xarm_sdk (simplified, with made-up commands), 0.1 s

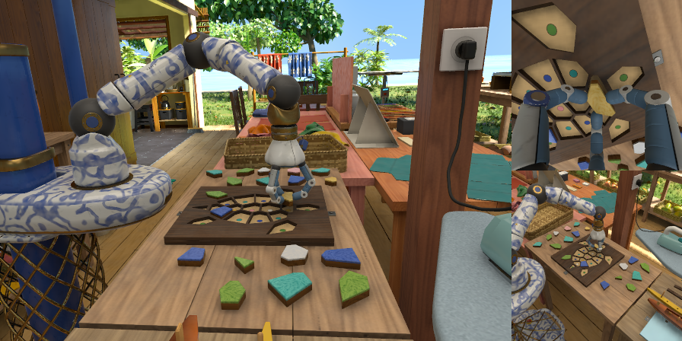R 565 -99 37, 0 0 -100, 50 -86 0, 29, tips 0 -23 132, 20 11 132, -20 11 132. Base. Camera 579 -893 348, -10 95 -28, 99 9 -4
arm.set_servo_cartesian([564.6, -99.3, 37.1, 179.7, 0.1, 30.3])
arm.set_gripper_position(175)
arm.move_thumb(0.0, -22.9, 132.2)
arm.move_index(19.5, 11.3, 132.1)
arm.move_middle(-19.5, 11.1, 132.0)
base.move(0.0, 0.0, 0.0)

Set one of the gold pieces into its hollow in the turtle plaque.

arm.set_servo_cartesian([565.1, -98.3, 27.8, 180.6, 0.5, 30.3])
arm.set_gripper_position(88)
arm.move_thumb(0.0, -18.9, 130.2)
arm.move_index(13.8, 7.9, 129.2)
arm.move_middle(-14.7, 8.7, 129.7)
base.move(0.0, -0.1, 0.0)
